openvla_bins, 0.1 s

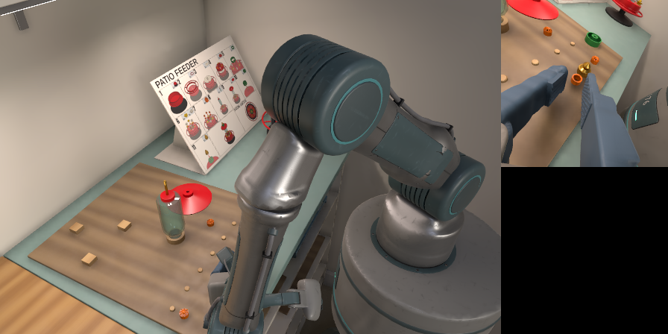R -8 194 812, 6 -21 98, 99 -10 -8, 25. Base. Camera 694, -1 -79 -61

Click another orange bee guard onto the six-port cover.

129 128 132 128 128 128 70 128 128 128
